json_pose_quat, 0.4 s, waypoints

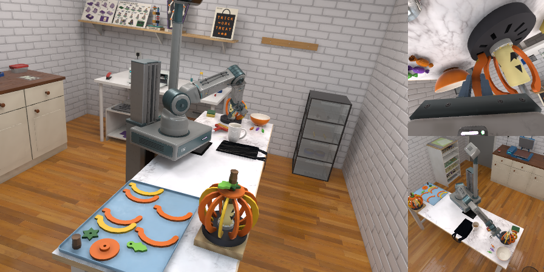R 103 779 91, -8 82 -56, -95 10 28, 19. Base. Camera 893 -1174 738, -45 81 -38, 85 52 11
{"arm": {"position": [0.103, 0.779, 0.091], "rotation": [0.249, -0.541, 0.698, 0.397], "gripper": 0.019}, "base": [0.000, 0.000, 0.000]}

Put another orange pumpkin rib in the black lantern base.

{"arm": {"position": [0.104, 0.778, 0.082], "gripper": 0.000}}
